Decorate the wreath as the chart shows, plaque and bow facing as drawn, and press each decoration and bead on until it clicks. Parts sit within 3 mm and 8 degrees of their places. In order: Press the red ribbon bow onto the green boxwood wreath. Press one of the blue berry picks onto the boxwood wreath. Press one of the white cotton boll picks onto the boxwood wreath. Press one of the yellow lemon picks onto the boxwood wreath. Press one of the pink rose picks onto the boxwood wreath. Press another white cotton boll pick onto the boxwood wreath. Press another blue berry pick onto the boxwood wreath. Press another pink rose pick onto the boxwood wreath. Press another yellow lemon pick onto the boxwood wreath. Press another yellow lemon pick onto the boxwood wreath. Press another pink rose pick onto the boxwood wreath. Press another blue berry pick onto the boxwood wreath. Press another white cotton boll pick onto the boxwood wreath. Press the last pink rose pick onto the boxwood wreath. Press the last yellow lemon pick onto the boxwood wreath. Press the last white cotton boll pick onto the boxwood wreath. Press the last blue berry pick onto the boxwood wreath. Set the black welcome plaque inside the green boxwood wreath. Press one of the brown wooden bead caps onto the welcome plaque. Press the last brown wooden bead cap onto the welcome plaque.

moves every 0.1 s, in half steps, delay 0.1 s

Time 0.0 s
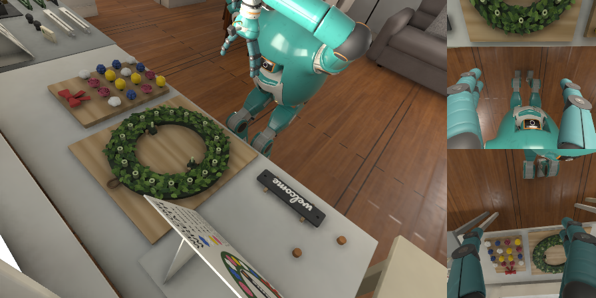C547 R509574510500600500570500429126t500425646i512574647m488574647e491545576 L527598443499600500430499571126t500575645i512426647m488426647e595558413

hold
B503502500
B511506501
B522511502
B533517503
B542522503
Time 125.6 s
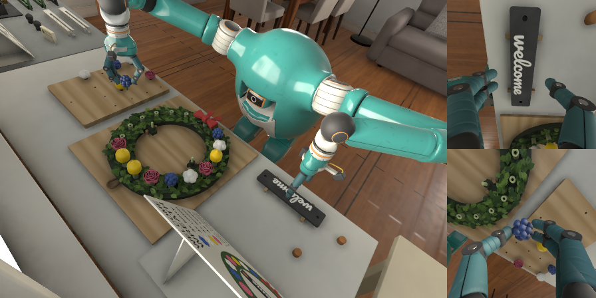C547 R439621419501600501400501499031t500476645i512524646m488524646e440582488 L578640352500600500433500426080t500549646i512452647m488452647e653582349

R509500392498506500500e513494399
R509506398
R507510410500502502500
R504516438
R502516468
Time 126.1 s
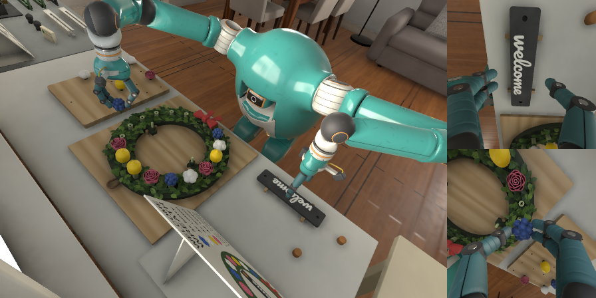C547 R442623392501600501400501502031t500476645i512524646m488524646e445582464 L578640352500600500433500426080t500549646i512452647m488452647e653582349

R501510488
hold
R500500500
hold
hold
R500514500498500500500
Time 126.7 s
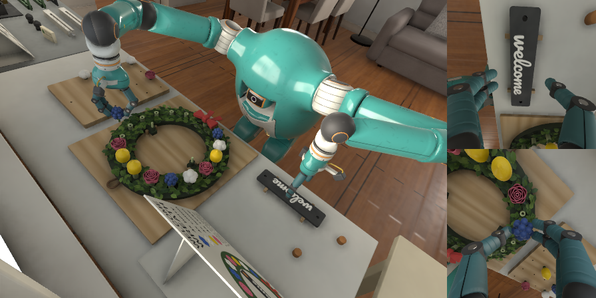C547 R442625390500600500400500502031t500476645i512524646m488524646e445583462 L578640352500600500433500426080t500549646i512452647m488452647e653582349

R500530500
R498546500
R498554500
R500550500500502500500
R500540500
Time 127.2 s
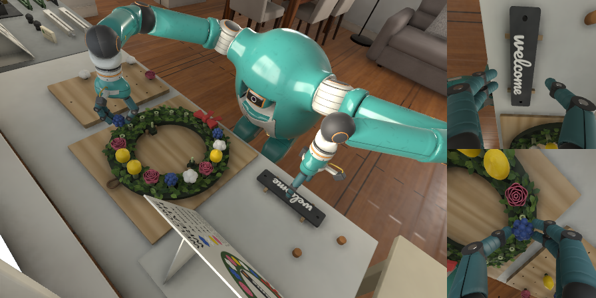C547 R442635390500600500400500502031t500476645i512524646m488524646e444589464 L578640352500600500433500426080t500549646i512452647m488452647e653582349

R498534500
R498528500
R500516500
hold
hold
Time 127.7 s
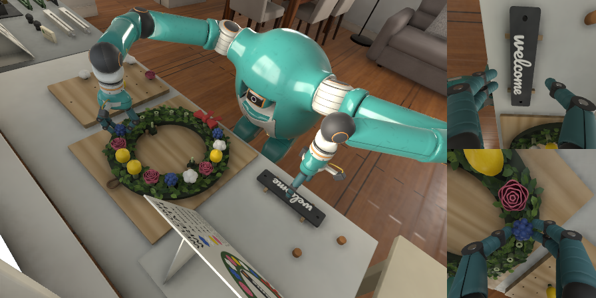C547 R441642390500600500400500503031t500476645i512524646m488524646e443591465 L578640352500600500433500426080t500549646i512452647m488452647e653582349

R500506500t500510497i500490498m500491498
R500510500t500520492i500483494m500484495
R500514500t500529487i500476491m500477492
R500514500i500476491
R500518498t500529487i500476491
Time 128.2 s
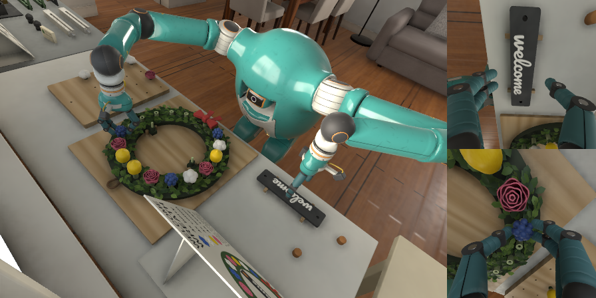C547 R442644390500600499400500503029t500477645i512523646m488523646e443592465 L578640352500600500433500426080t500549646i512452647m488452647e653582349

R500524498m500478492
R498524498
hold
R498522498
hold
R498520498t500522491i500482495m500483495
R498510498t500508498i500494499m500494499
R500500498t500499500i500501500m500501500
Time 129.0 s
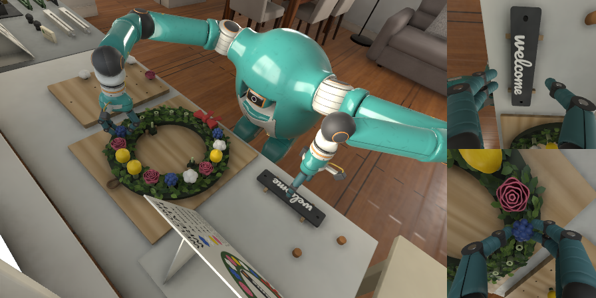C547 R442645390500600499400500503029t500477645i512523646m488523646e443593465 L578640352500600500433500426080t500549646i512452647m488452647e653582349

R500498498t500498500i500502500m500502500
R500496498t500498500i500503500m500503500
R500484498t500497500i500504500m500504500
R498468500t500487500i500512500m500513500
R493448511t500485500i500513500m500515500
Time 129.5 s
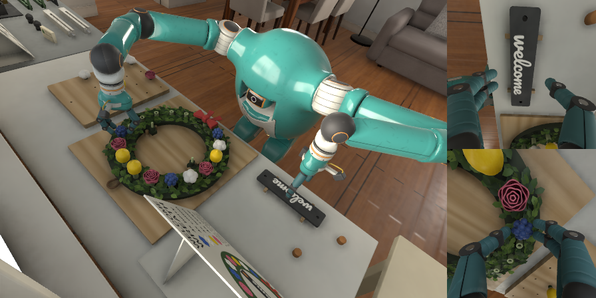C547 R441641390500600499400500503042t500470645i512530646m488530646e443591465 L578640352500600500433500426080t500549646i512452647m488452647e653582349

R483434526t500489500m500511500
R463442552500504500500m500505500
R447462574500508500500
R437480587500510500500e486488577
R437492589502512500500e490492577
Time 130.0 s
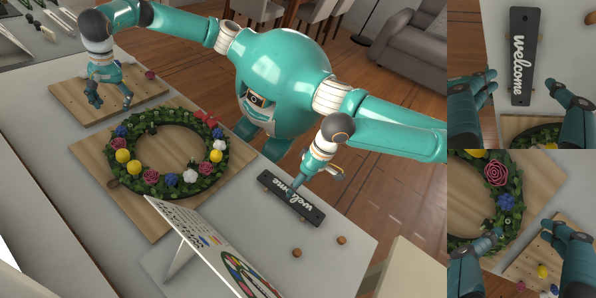C547 R430628405500600499400500508063t500459645i512539646m488540646e441585478 L578640352500600500433500426080t500549646i512452647m488452647e653582349

R435496589502514500500e495496576
R435500589500514498500e497496570
R435502589500512498500
R437500589500512500500
R437500589500512502500
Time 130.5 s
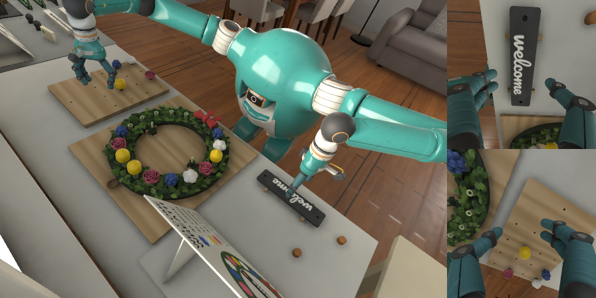C547 R412628430501600499402501520063t500459645i512539646m488540646e440585498 L578640352500600500433500426080t500549646i512452647m488452647e653582349

R435500589500512500500
R435500589502512500500
R437502589502512500500
R437506587500514500500
R437512585500512502500
